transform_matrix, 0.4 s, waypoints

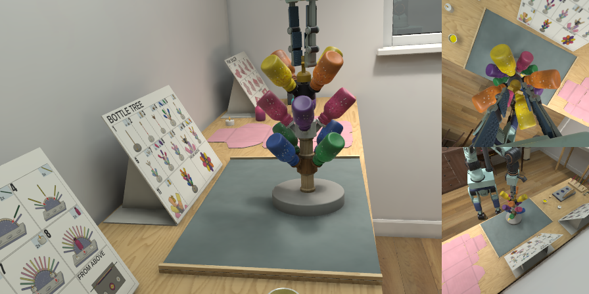R 467 280 356, 0 0 -100, 87 -49 0, 34. Base. Camera 58 1218 458, 55 -79 -28, -83 -55 -8
matrix: 0.486 0.874 0.003 0.467 0.874 -0.486 0.000 0.280 0.002 0.003 -1.000 0.356; gripper: 0.034
base: 0.000 0.000 0.000

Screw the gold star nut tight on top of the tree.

matrix: 0.148 0.989 -0.004 0.468 0.989 -0.148 0.002 0.280 0.001 -0.004 -1.000 0.350; gripper: 0.014
